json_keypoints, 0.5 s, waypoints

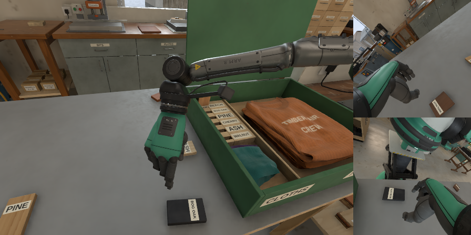R 375 -111 914, -6 -10 -99, -81 59 -1, 42, tips 15 7 124, 15 86 125, 6 44 74, -10 40 66, -21 39 59. L 355 498 1001, 13 3 -99, -98 -13 -13, 35, tips 15 -22 124, 21 -72 125, 4 -71 125, -13 -72 122, -28 -74 109. Base. Head -18 28. Camera 173 -28 1244, 73 -27 -62, -30 -95 6
{"right": {"points": [382.0, -98.7, 1033.2, 399.9, -129.1, 914.4, 349.6, -92.3, 913.7], "thumb": [15.0, 7.4, 124.4], "index": [15.1, 85.8, 125.4], "middle": [6.1, 43.6, 74.4], "ring": [-9.9, 40.4, 65.8], "little": [-21.3, 39.0, 59.2]}, "left": {"points": [339.9, 495.2, 1120.2, 328.5, 494.7, 997.6, 382.3, 502.0, 1004.8], "thumb": [15.0, -21.7, 123.8], "index": [20.9, -71.8, 125.4], "middle": [3.7, -71.2, 125.2], "ring": [-12.6, -72.1, 121.7], "little": [-27.8, -73.8, 109.4]}, "base": [0.0, 0.0, 0.000], "head": [-0.316, 0.488]}

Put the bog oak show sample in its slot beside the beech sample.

{"right": {"points": [345.6, -47.3, 1019.4, 357.4, -112.5, 914.6, 298.0, -93.8, 914.8], "thumb": [15.5, 7.2, 124.4], "index": [15.2, 86.0, 125.4], "middle": [6.1, 43.7, 73.6], "ring": [-9.9, 40.4, 65.9], "little": [-21.1, 39.0, 59.3]}, "left": {"points": [339.8, 495.2, 1120.2, 328.2, 494.7, 997.6, 382.5, 502.0, 1004.9], "thumb": [14.9, -21.7, 124.2], "index": [20.8, -72.3, 125.0], "middle": [3.9, -70.4, 125.1], "ring": [-12.5, -72.4, 121.4], "little": [-28.3, -73.6, 109.4]}}
